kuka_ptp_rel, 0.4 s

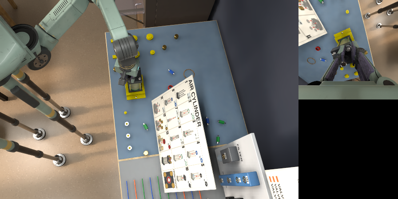R joints -6 109 72 112 65 99 35, 462 -340 988, 0 0 -100, -54 84 0, 17. Torso joints 617. Base. Camera 224 -694 1938, 24 23 -95, 74 -68 2

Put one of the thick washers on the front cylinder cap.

PTP_REL {A1 -0.14, A2 -0.06, A3 -0.10, A4 0.05, A5 -0.07, A6 0.03, A7 0.07}
GRIP(32.8)
